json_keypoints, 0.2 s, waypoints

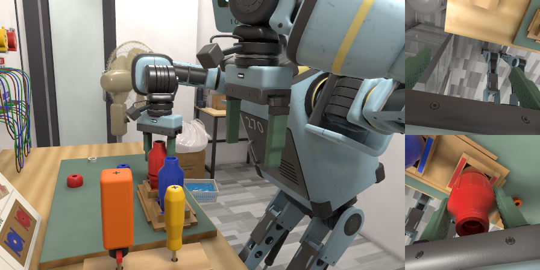R 420 -14 121, 0 0 -100, 68 -74 0, 58. L 360 333 256, -1 0 -100, 0 -100 0, 110. Base. Camera 593 705 383, -37 -90 -25, -93 37 5
{"right": {"points": [420.2, -14.5, 241.3, 393.7, 14.3, 121.4, 446.3, -42.9, 121.2]}, "left": {"points": [361.9, 332.1, 376.1, 360.1, 267.5, 255.9, 360.3, 397.5, 256.4]}, "base": [0.0, 0.0, 0.000]}

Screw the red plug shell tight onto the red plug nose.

{"right": {"points": [420.5, -13.6, 237.3, 400.3, 16.9, 117.3, 440.4, -43.7, 117.2]}, "left": {"points": [361.9, 332.0, 376.2, 360.1, 267.5, 256.0, 360.3, 397.5, 256.5]}, "base": [-0.1, 0.4, 0.000]}
